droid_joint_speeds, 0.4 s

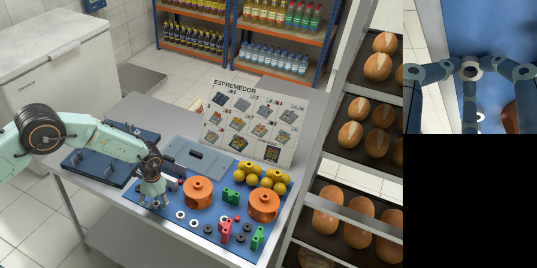R joints 48 56 76 9 43 1, 382 -453 26, 1 0 -100, 57 -82 0, 24, tips 0 -20 145, 18 11 145, -17 9 145. Torso joints 273. Base. Camera -334 -710 1022, 75 9 -66, 13 -99 1

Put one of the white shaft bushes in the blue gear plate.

[-0.12, -0.29, 0.07, -0.05, 0.20, 0.17, 0.94, 0.000, 0.002, 0.000, -0.003, -0.005, -0.005, 0.005, -0.002, -0.003, 0.000, 0.000, 0.000, 0.000]
